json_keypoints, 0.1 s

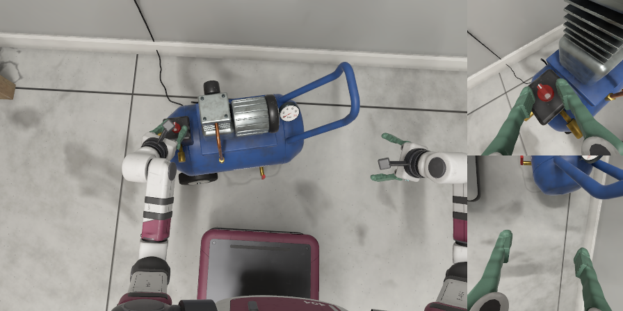R 433 -300 470, 27 24 -93, 96 -19 22, 100. L 495 276 420, 67 -22 -71, -30 -95 0, 37. Camera 245 94 1352, 19 1 -98, 6 -100 0
{"right": {"points": [401.1, -328.4, 582.5, 375.7, -288.6, 456.9, 490.4, -311.6, 483.8]}, "left": {"points": [414.6, 302.1, 505.0, 486.5, 248.8, 420.0, 503.9, 303.3, 419.9]}}

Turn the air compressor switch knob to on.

{"right": {"points": [401.0, -328.4, 582.4, 375.7, -288.6, 456.8, 490.4, -311.6, 483.7]}, "left": {"points": [417.5, 300.8, 501.8, 489.6, 248.0, 416.9, 506.9, 302.4, 416.9]}}
